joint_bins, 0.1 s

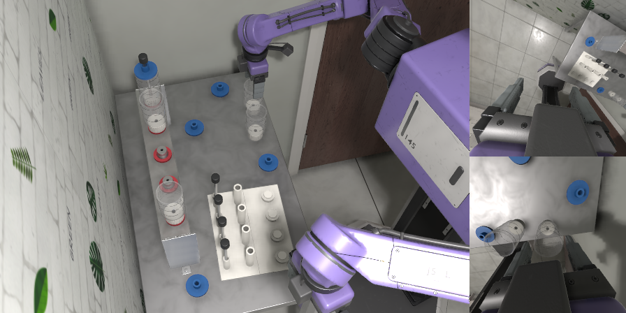R joints 118 135 54 122 -81 -107 39, 241 -529 871, -1 0 -100, -19 -98 0, 70. L joints 147 26 46 93 -12 -97 72, 494 143 1184, 0 0 -100, 0 -100 0, 94. Torso joints 793. Base. Camera 719 317 2020, -24 -48 -85, -90 44 0

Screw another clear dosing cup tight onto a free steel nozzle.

128 128 125 126 125 132 126 189 128 128 128 128 128 128 128 255 128 128 128 128
